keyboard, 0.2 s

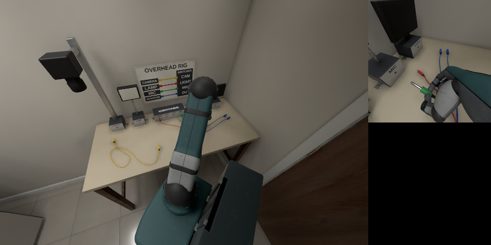R 138 704 704, -45 78 43, 89 35 30, 1, tips 18 35 106, 19 57 108, 6 45 63. Base. Head -59 47. Camera 1629, 0 73 69, 100 0 0

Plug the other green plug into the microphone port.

> d12 f13 w29 k1 e1 x1
